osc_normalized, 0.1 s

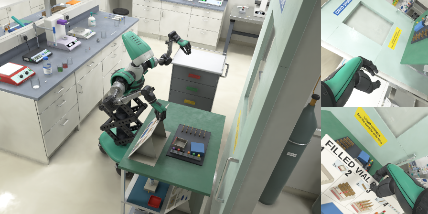R 518 -501 254, 4 -13 -99, 99 15 2, 0, tips 15 39 123, 23 53 125, 7 53 124, -10 40 62, -21 40 56. L 425 331 381, 60 6 -80, -70 53 -48, 20, tips 15 -29 124, 24 -65 125, 7 -64 125, -10 -40 67, -22 -39 60. Base. Camera 990 -1858 1386, -27 77 -58, 92 39 9

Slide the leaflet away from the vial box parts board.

[0.000, 0.000, 0.000, 0.000, 0.000, 0.000, 1.00, 0.000, 0.000, 0.000, 0.000, 0.000, 0.000, 0.000, 0.000, 0.000, 0.000, 0.000, 0.000, 0.000, 0.000, 0.000, 0.000, 0.000, 0.000, 0.000, 0.000, 0.000, 0.59, 0.000, 0.000, 0.000, 0.000, 0.000, 0.000, 0.000, 0.000, 0.000, 0.000, 0.000, 0.000, 0.000, 0.000, 0.000, 0.000, 0.000, 0.000]
